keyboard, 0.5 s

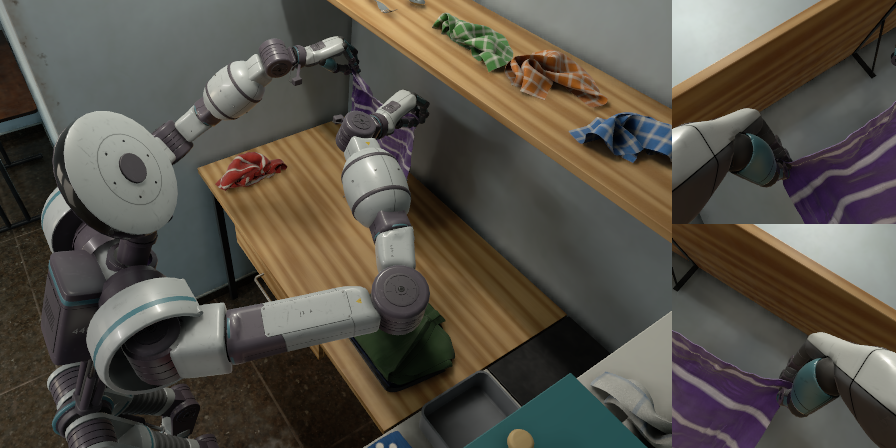R 237 871 1270, 55 70 46, 54 -71 44, 0, tips 21 51 152, 29 67 154, 6 67 154. L 72 868 1526, 65 70 29, -65 71 -28, 0, tips 18 -53 153, 30 -65 156, 6 -64 156. Base. Camera 2212, 2 71 70, 100 -2 0

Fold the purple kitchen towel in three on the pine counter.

-
